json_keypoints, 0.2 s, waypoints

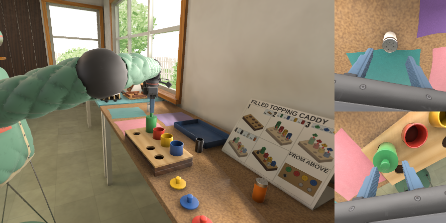R 733 164 959, 0 0 -100, 0 -100 0, 45. L 737 699 909, 0 0 -100, 0 -100 0, 65. Base. Camera 676 -786 1235, 14 95 -29, 99 -13 5
{"right": {"points": [732.8, 164.1, 1079.3, 732.9, 196.6, 959.2, 733.0, 131.1, 959.4]}, "left": {"points": [737.3, 699.4, 1028.8, 737.2, 656.9, 908.9, 737.4, 741.4, 908.7]}, "base": [0.0, 0.0, 0.000]}

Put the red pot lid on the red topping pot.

{"right": {"points": [749.7, 81.5, 1078.9, 749.6, 114.2, 958.9, 749.6, 48.7, 959.0]}, "left": {"points": [738.6, 698.7, 1028.8, 738.4, 656.5, 908.8, 738.4, 741.0, 908.8]}, "base": [0.0, 0.1, 0.000]}
